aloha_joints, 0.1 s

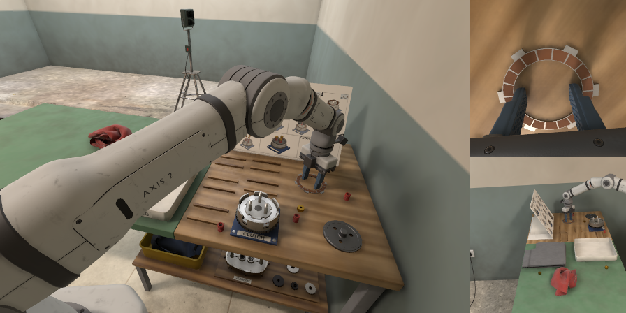R joints 49 71 48 0 61 15, 538 -558 836, 0 -1 -100, -90 -43 0, 47. Torso joints 535. Base. Camera -28 -242 1333, 82 -7 -57, -7 -100 3
[0.863, 1.240, 0.831, -0.001, 1.063, 0.268, 0.42, 0.535, 0.000, 0.000, 0.000]

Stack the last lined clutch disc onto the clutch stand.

[0.864, 1.242, 0.832, 0.002, 1.062, 0.266, 0.51, 0.535, 0.000, 0.000, 0.000]
